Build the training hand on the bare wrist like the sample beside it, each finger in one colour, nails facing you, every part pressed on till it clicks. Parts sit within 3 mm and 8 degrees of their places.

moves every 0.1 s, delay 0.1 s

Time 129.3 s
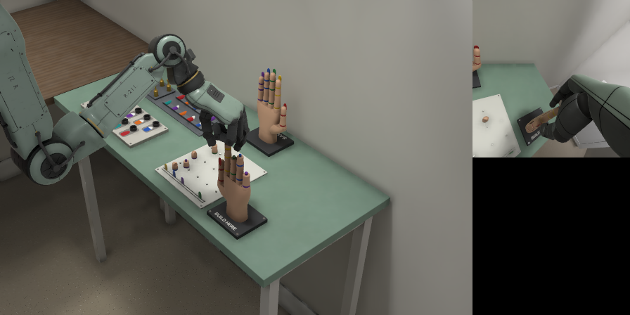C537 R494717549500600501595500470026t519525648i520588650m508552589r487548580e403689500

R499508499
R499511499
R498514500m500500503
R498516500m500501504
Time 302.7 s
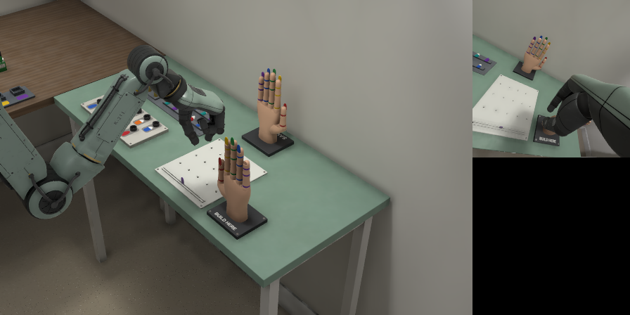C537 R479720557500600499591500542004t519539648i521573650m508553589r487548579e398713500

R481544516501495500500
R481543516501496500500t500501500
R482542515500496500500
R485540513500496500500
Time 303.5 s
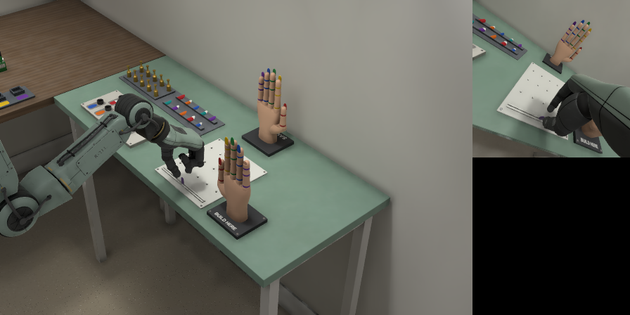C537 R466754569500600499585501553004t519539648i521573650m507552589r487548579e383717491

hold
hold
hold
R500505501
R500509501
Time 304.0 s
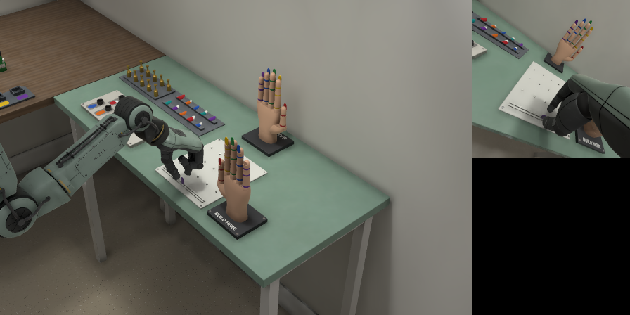C537 R466754569500600499585500552004t519539648i521573650m507552589r487548579e383717491

R500510501500499500500
R501509500
R501506500
hold
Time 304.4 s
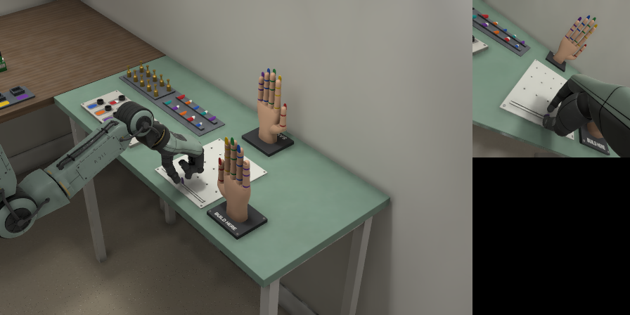C537 R466759569500600499585501553004t519539648i521573650m507552589r487548579e382717490

hold
Rt500501500i500497500
Rt500504500i501494500
Ri501494500
Rt500504500i501494500
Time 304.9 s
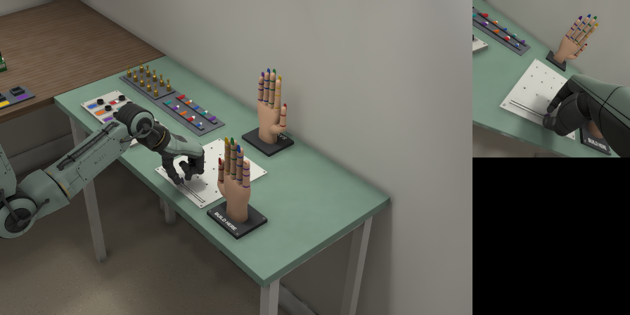C537 R466759569500600500585500553000t520542648i522569651m507552589r487548579e382717490

Rt500504500i501494499
hold
Rt500504500i500498500
Rt500502499i500498499
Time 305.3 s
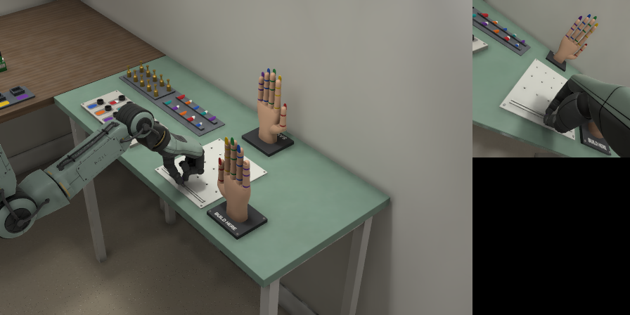C537 R466759569500600500585500553000t520545649i523563650m507552589r487548579e382717490

Rt501505498i501493497m501500497r500500497
Rm501500496r500500496
Ri501494498
Rt500505499m500500496r500500497
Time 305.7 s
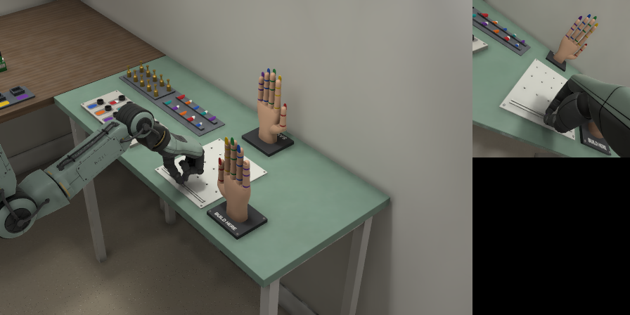C537 R466759569500600500585500553000t520546648i522562650m508553587r487548577e382717490

Rm500500496r500500497
R499499500m500500496r500500497
R500496500m500500496r500501497
R501492498
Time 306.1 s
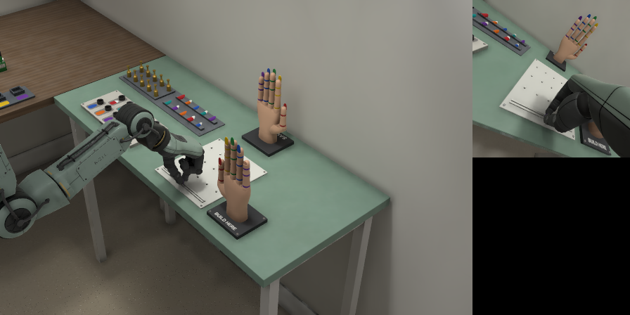C537 R466759569500600500585500553000t519546648i522563650m508553581r487549573e382717490

R504486489m500501497r500501498
R507480479501500499500
R510473469r500501498
R512468462501501499500
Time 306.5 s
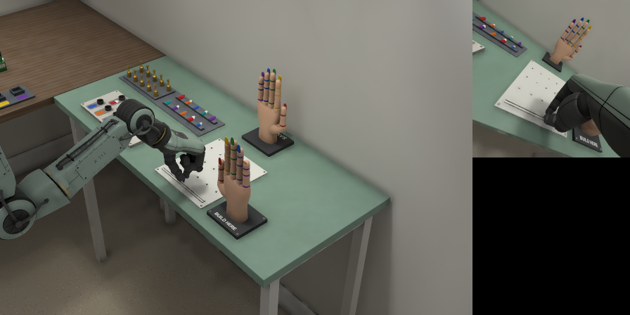C537 R468751563501600501585499553000t519546648i522563650m508554578r487550570e381717488

R513466459501501498500
R513466459
R513467460500500499500
R514466460500501499500
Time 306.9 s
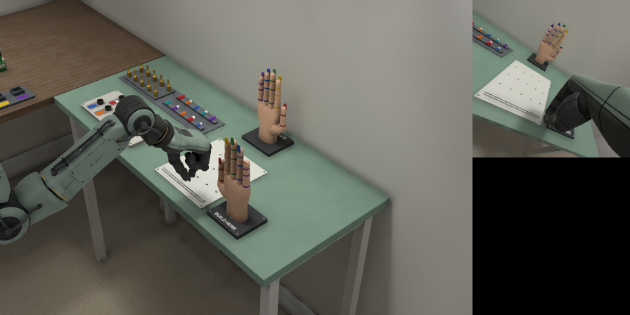C537 R474736545503600503585496552000t519546648i522563650m508554578r487551569e381717486

R514466459500501499500
R514466459501500498500
R514466459
R516466462500501499500
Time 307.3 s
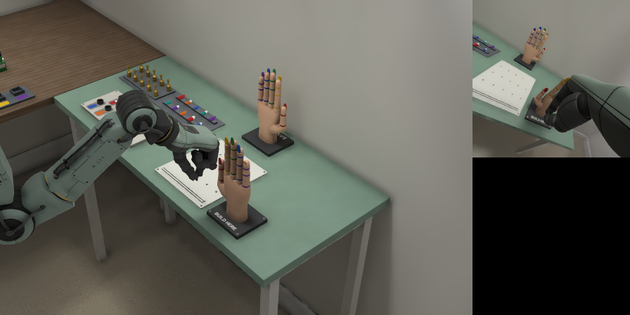C537 R480722527506600505585493552000t519546648i522563650m508554578r487551569e387717486

R522470473500501499500
R527477487500501499500
R530486503500501499500
R530494515501501499500
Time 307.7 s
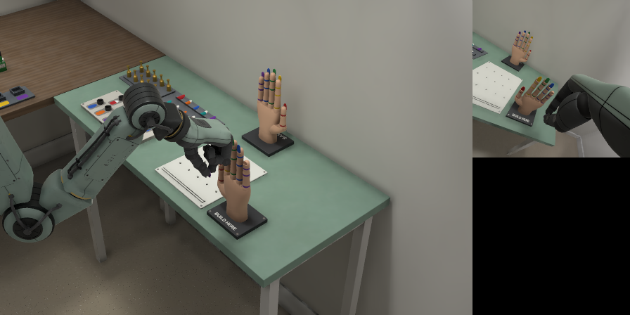C537 R488711518508600506586491551000t519546648i522563650m508554578r487551569e398715486

R528498521501500498500
R527499522
R523500520
R518500516501501499500
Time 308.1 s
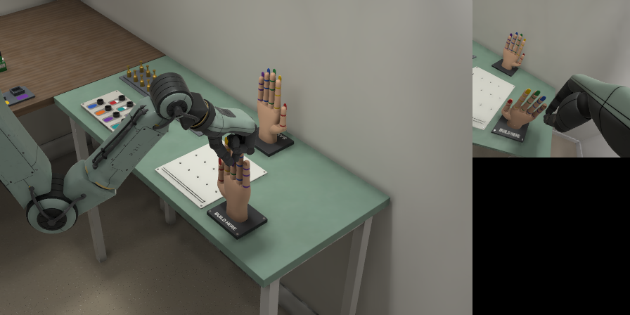C537 R502709527509599506586489551000t519546648i522563650m508554578r487551569e411711491

R511500510
hold
R500499500500500499500
hold
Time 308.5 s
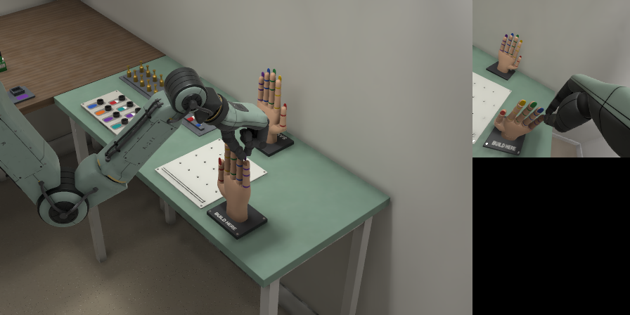C537 R506709530509599507586488550000t519546648i522563650m508554578r487551569e412710492

hold
hold
R500503500501498501500
R500506499501497502500
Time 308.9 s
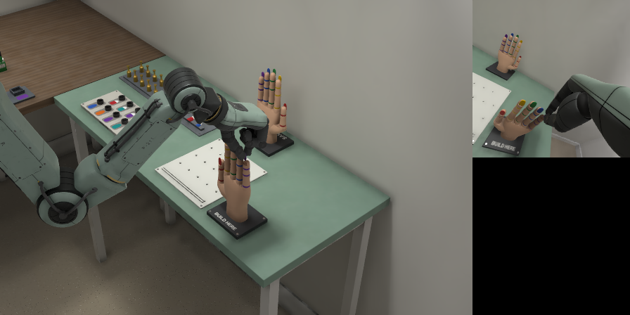C537 R506709530510599507586488550000t519546648i522563650m508554578r487551569e412710492

R500506499501498501500
R501505500
R500503500
hold
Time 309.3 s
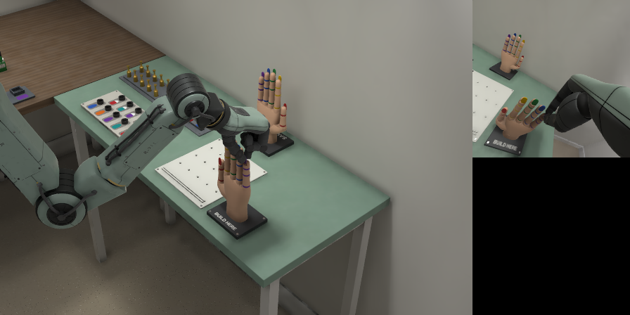C537 R506711530508599508584489552000t519546648i522563650m508554578r487551569e412710491

R500500500
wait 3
R500501501
R500502501
R500503500
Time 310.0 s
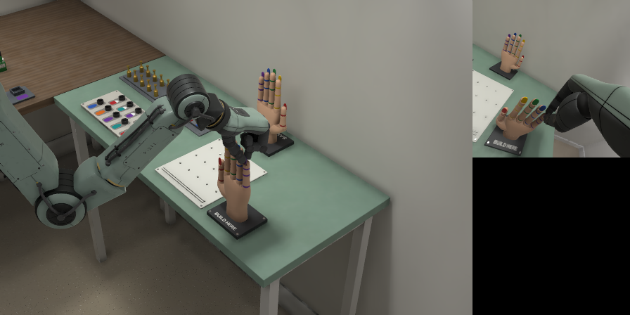C537 R506712530508599508584489552000t519546648i522563650m508554578r487551569e411710491

hold
R500502500
hold
Rt502505498i501495499
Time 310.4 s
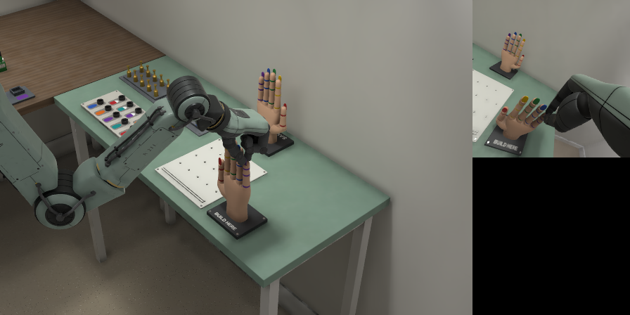C537 R506713530508599508584488552000t519546648i522563650m508554578r487551569e411711491

hold
hold
Rt500503499i500497499
Rt499500500i500501500
